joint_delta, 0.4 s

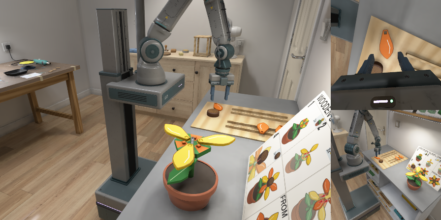R joints -34 29 -25 136 35 21 42, 398 77 66, 0 0 -100, 88 47 0, 60. Torso joints 539. Base. Camera 554 -963 460, -36 84 -41, 92 40 0

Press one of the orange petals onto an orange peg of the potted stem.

R505507512499515494503503 B500500500
